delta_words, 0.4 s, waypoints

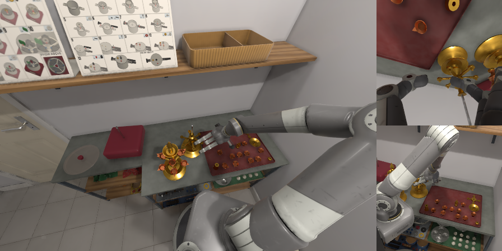R 159 710 469, -29 90 32, -81 -6 -58, 47, tips 0 -36 158, 30 124 157, 0 34 160, -30 126 156. Base. Head 18 50. Camera 907, 0 77 64, 100 0 0

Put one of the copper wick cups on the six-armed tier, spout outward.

R right 82 down 51 near 14 tipnear 17 cw 36 tipright 5 open 1t500500500i500500500m500501500r500498501 B500500500
